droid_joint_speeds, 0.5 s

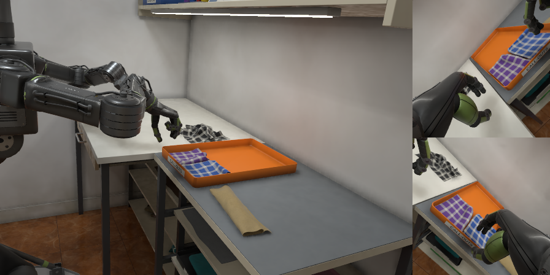R joints 82 46 -84 121 42 -76 68, 500 -130 941, 15 0 -99, 97 19 14, 36, tips 15 21 125, 24 72 125, 6 72 125, -10 40 66, -21 40 60. L joints 66 41 -67 121 38 -84 59, 494 101 940, 14 1 -99, -97 22 -13, 36, tips 15 -21 124, 23 -72 126, 6 -73 126, -10 -40 66, -21 -39 59. Torso joints 385. Base. Camera 111 -1230 1318, 42 85 -30, 90 -42 7

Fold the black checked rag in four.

[-0.01, 0.03, 0.00, 0.00, 0.00, 0.03, -0.01, 0.62, 0.000, 0.000, 0.000, 0.000, 0.000, 0.000, 0.000, 0.000, 0.000, 0.000, 0.000, 0.000, 0.000, 0.000, 0.000, 0.01, -0.03, -0.01, -0.01, -0.01, -0.03, 0.01, 0.62, 0.000, 0.000, 0.000, 0.000, 0.000, 0.000, 0.000, 0.000, 0.000, 0.000, 0.000, 0.000, 0.000, 0.000, 0.000, 0.000, -0.001, 0.230, -0.003]
